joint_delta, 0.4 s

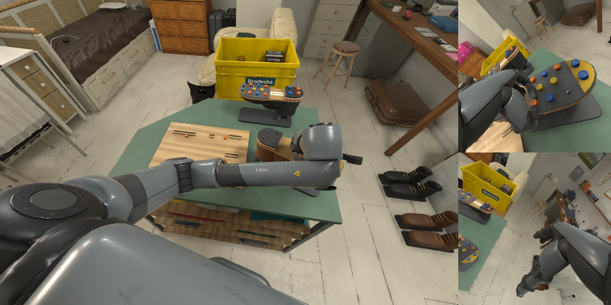R joints 61 91 -13 111 92 -99 38, 505 -335 1282, 0 0 -100, 100 0 0, 96, tips 17 -13 122, 29 106 123, 6 107 125, -18 107 121. L joints 42 12 -57 105 7 -103 75, 520 -68 896, 0 1 -100, -99 -12 0, 3, tips 17 -31 108, 25 -58 109, 6 -44 68, -13 -41 60. Torso joints 620. Base. Head 21 53. Camera 120 27 1367, 57 22 -79, 36 -93 0

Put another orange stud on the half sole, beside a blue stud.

L500500500500500500500504t500502500i500497500m500500499r500500500 B500500500
